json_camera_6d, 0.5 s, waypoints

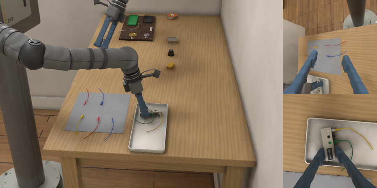R 11 67 1580, 26 80 54, 15 52 -84, 26. L -166 -209 1646, -40 91 12, 24 -2 97, 71. Camera 1722, 0 -85 -53
{"right": {"position": [0.011, 0.067, 1.580], "rotation": [0.954, -0.299, -0.015, 0.148, 0.515, -0.844], "gripper": 0.026}, "left": {"position": [-0.166, -0.209, 1.646], "rotation": [-0.884, -0.420, 0.207, 0.239, -0.025, 0.971], "gripper": 0.071}}

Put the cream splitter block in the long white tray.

{"right": {"position": [0.011, 0.067, 1.579], "rotation": [0.954, -0.299, -0.015, 0.148, 0.515, -0.844], "gripper": 0.040}, "left": {"position": [-0.166, -0.209, 1.646], "rotation": [-0.884, -0.420, 0.207, 0.239, -0.025, 0.971], "gripper": 0.071}}
